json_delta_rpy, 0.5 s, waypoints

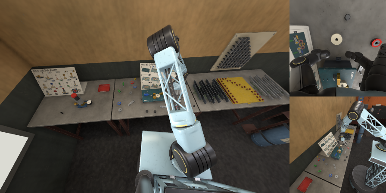R 666 -62 920, 0 1 -100, -99 -12 0, 42, tips 0 -34 158, 30 124 157, 0 31 160, -30 124 157. Base. Camera 12 208 1771, 56 4 -83, 7 -100 0

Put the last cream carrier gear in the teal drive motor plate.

{"arm": {"position": {"x": 6.4, "y": -22.3, "z": -25.9}, "rotation": {"roll": -0.5, "pitch": 0.0, "yaw": -0.4}, "grip": 0.27, "thumb": {"thumb_x": 0.0, "thumb_y": -0.1, "thumb_z": 0.1}, "index": {"index_x": 0.0, "index_y": -0.6, "index_z": 0.4}, "middle": {"middle_x": 0.0, "middle_y": 0.1, "middle_z": -0.1}, "ring": {"ring_x": 0.0, "ring_y": 0.1, "ring_z": 0.0}}}
